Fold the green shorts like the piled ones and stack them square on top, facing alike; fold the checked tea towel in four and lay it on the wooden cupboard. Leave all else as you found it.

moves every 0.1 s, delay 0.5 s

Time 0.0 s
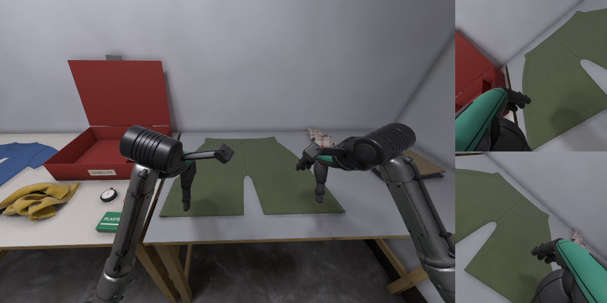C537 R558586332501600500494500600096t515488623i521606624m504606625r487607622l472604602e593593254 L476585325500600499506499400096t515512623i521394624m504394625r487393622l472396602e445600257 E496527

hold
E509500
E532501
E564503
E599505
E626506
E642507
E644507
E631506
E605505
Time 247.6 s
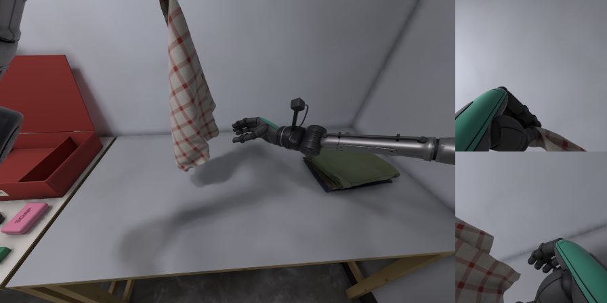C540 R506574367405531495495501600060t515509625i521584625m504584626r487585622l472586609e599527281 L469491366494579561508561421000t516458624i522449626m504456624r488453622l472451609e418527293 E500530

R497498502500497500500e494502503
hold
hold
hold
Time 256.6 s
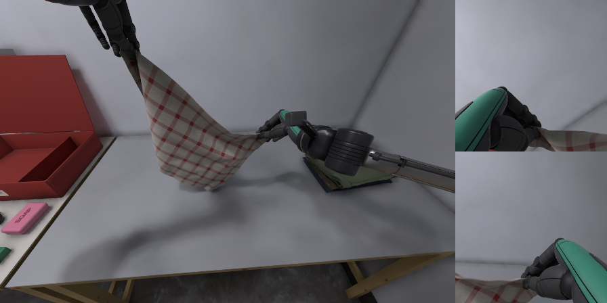C540 R524564346448574543518461590000t514544625i521551626m504549626r487546622l472549609e618544259 L453519345498592540502540408000t516458624i522449626m504456624r488453622l472451609e398544281 E500530

R510483488494501484500 L497529489495501500500
R509483487495501483500 L498529490496501500500
R508483488495500484500e495483508 L499528491496501500500
R507485490495500486500 L499526491496501500500
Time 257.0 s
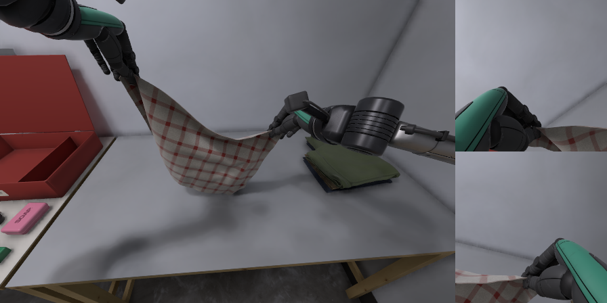C540 R530558341467587537510464593000t514545625i522552626m504549627r487546622l472549609e618538259 L451529340499594535501535406000t516458624i522449626m504456624r488453622l472451609e393550276 E500530

R506487492496501489500 L500521493497501500500e491504487
R504491494497501492500 L500516495498501500500e493502490
R502494496498500495500 L500508497
R501498499499500498500
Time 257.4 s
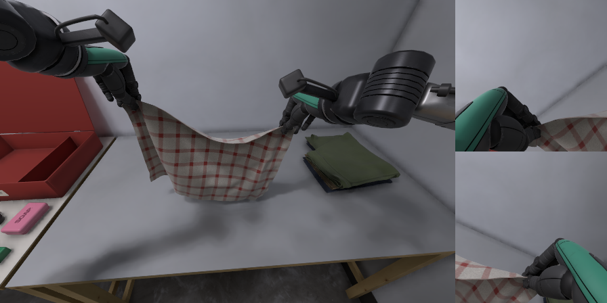C540 R535551335491595529503471596000t514545625i522552626m504550627r487546622l472549609e616532262 L450543336500596529500529404000t516458624i522449626m504456624r488453622l472451609e389555270 E500530

R500499500
hold
hold
hold
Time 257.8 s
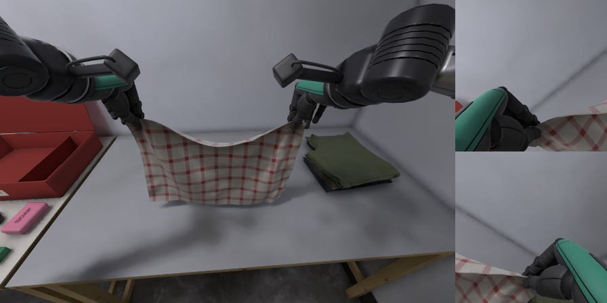C540 R537548332500597526501474597000t514546625i522552626m504550627r487546622l472549609e615529265 L450548333500596527499527404000t516458624i522449626m504456624r488453622l472451609e387557266 E500530

hold
hold
hold
hold
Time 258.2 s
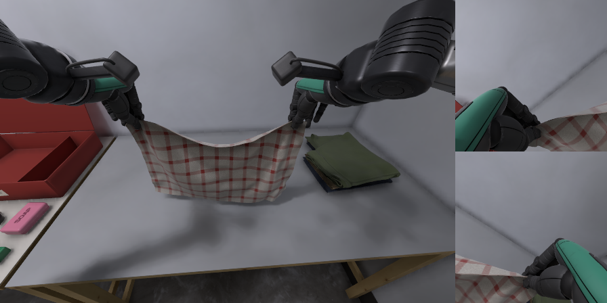C540 R537548332500597526501474597000t514546625i522552626m504550627r487546622l472549609e614529265 L450548333500596527499527404000t516458624i522449626m504456624r488453622l472451609e387557266 E500530

hold
hold
hold
hold
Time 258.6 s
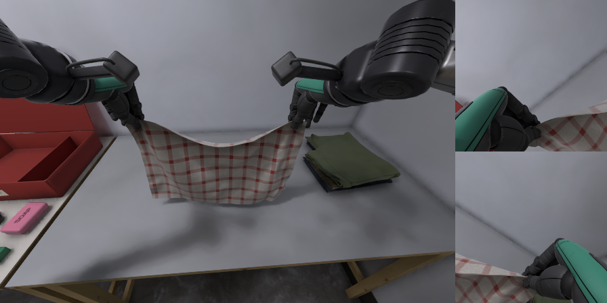C540 R537548332500597526501474597000t514546625i522552626m504550627r487546622l472549609e614529265 L450548333500596527499527404000t516458624i522449626m504456624r488453622l472451609e387557266 E500530

hold
hold
hold
hold
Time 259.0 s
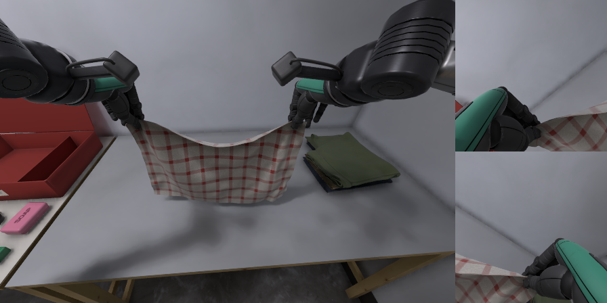C540 R537548332500597526501474597000t514546625i522552626m504550627r487546622l472549609e614529265 L450548333500596527499527404000t516458624i522449626m504456624r488453622l472451609e387557266 E500530

hold
hold
hold
hold
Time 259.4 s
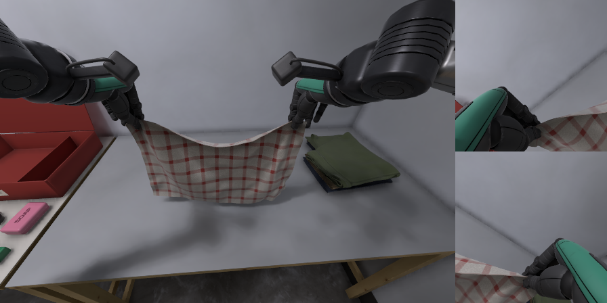C540 R537548332500597526501474597000t514546625i522552626m504550627r487546622l472549609e614529265 L450548333500596527499527404000t516458624i522449626m504456624r488453622l472451609e387557266 E500530

hold
hold
hold
hold
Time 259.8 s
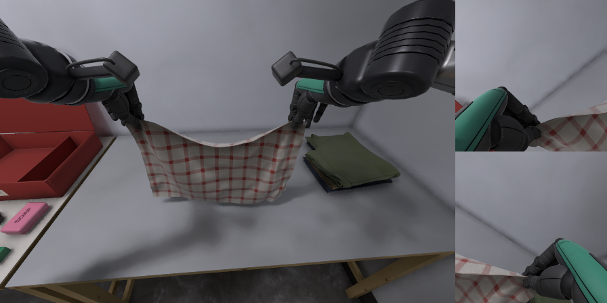C540 R537548332500597526501474597000t514546625i522552626m504550627r487546622l472549609e614529265 L450548333500596527499527404000t516458624i522449626m504456624r488453622l472451609e387557266 E500530

hold
hold
hold
R501502496 L500502495499500500500
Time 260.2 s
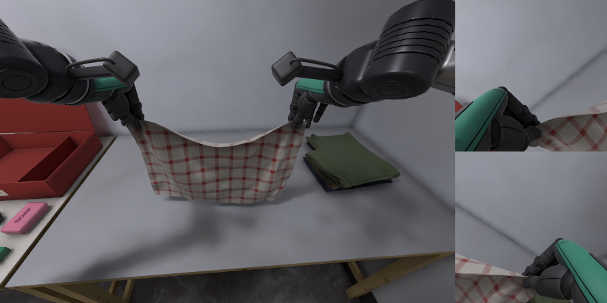C540 R537548332500597526501474597000t514546625i522552626m504550627r487546622l472549609e614529265 L450548333500596527499527404000t516458624i522449626m504456624r488453622l472451609e387557266 E500530

R502505492 L499505491
R503507488 L498507487
R502509487 L498508486
R502510489 L498509488499500499500
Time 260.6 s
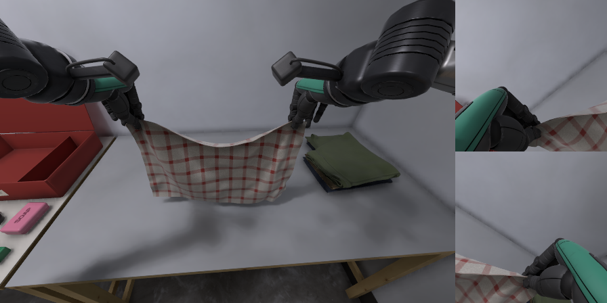C540 R537548332500597526501474597000t514546625i522552626m504550627r487546622l472549609e614529265 L450548333500596527499527404000t516458624i522449626m504456624r488453622l472451609e387557266 E500530

R502511493 L499510493
R503511500 L499511500
R502511506499500500500 L499511506499500500500
R501511512498500500500 L500510512498500500500
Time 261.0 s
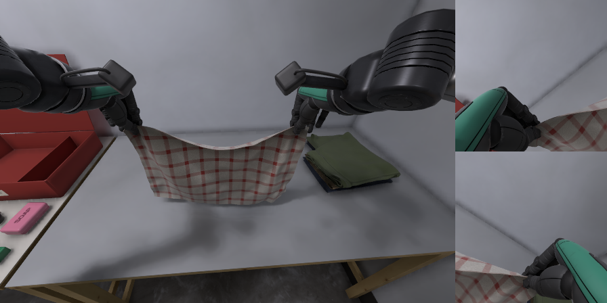C540 R538551328500597526501474597000t514546625i522552626m504550627r487546622l472549609e616530262 L449551329500597526499526403000t516458624i522449626m504456624r488453622l472451609e384557262 E500530

R500510515 L500509516498500500500
R500510519499500500500 L500509519
R501509520498500500500 L500509520499500500500
R500509521 L500509521498500500500
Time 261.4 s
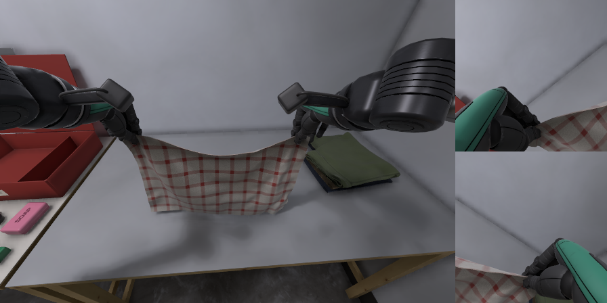C540 R539555328500597526501474597000t514546625i522552626m504550627r487546622l472549609e617532260 L449555328501597525499525403000t516458624i522449626m504456624r488453622l472451609e383558259 E500530

R500509521499500500500 L500509521
R500510520e494501508 L500510521499500500500
R500510519499500499500e494500508 L500510519499500500500
R500510517e494501508 L500510517
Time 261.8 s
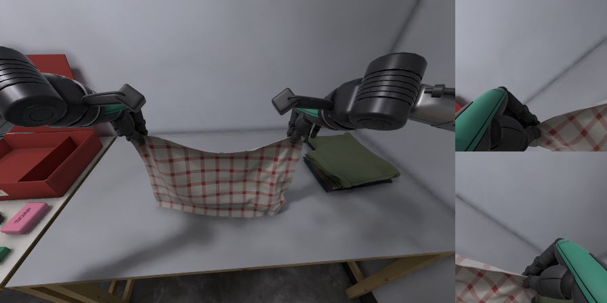C540 R539560336500597522501478597000t514546625i522552626m504550627r487546622l472549609e616533263 L449560336501597522499522403000t516458624i522449626m504456624r488453622l472451609e385560262 E500530

R500511516499500500500 L500511516
R501512515 L500512516499500500500
R500511515 L500511515
R500512515 L500511515
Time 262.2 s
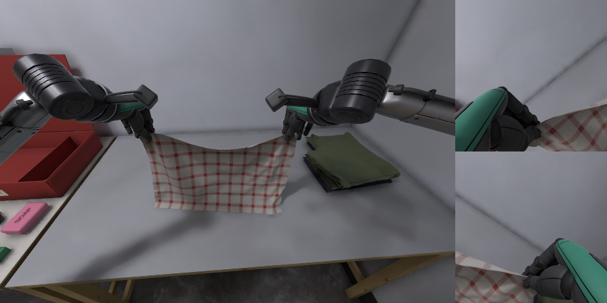C539 R539565344500598521500479598000t514546625i522552626m504550627r487546622l472549609e613534267 L449565345500598520499520402000t516458624i522449626m504456624r488453622l472451609e388562265 E500530

R500512515499500500500 L500512515
R500512514 L500512515499500500500
R500513514 L500512514
R500513514 L500512514
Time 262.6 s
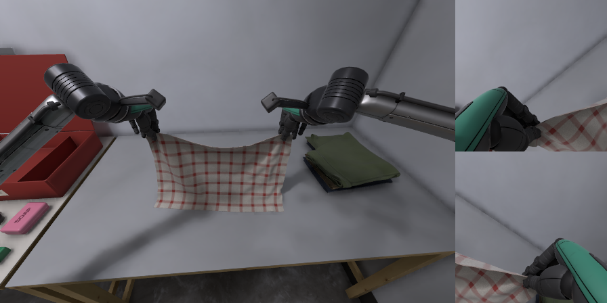C540 R539569350500598520501480598000t514546625i522552626m504550627r487546622l472549609e611536270 L449569350500598519499519402000t516458624i522449626m504456624r488453622l472451609e391564267 E500530

R501512514499500499500 L500513514500500500500
R501512514 L500513514
R500513514 L500513514
R500513514 L500513514
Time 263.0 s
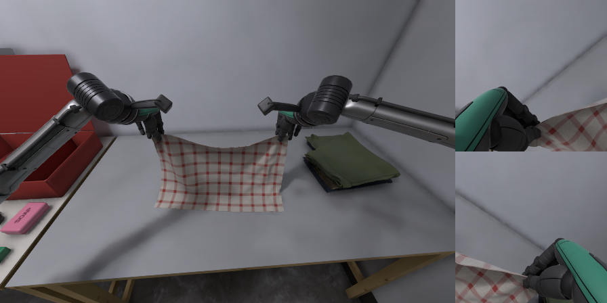C540 R539574356500598518501482598000t514546625i522552626m504550627r487546622l472549609e609538272 L449574356500598517499517402000t516458624i522449626m504456624r488453622l472451609e393566269 E500530

R500513513e494502505 L500513513
R501514513 L500513513500500500500
R501514512 L500513513
R500515512 L500514513
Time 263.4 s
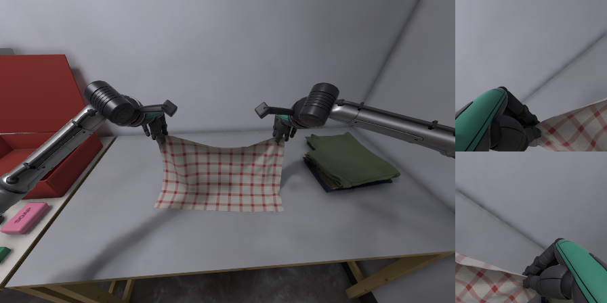C540 R539580363500599517501483599000t514546625i522552626m504550627r487546622l472549609e606540275 L449580363500599517499517401000t516458624i522449626m504456624r488453622l472451609e396567271 E500530

R500514513 L500514513
R500513512 L500513511
R500512510 L500512510
R500509507 L500509508
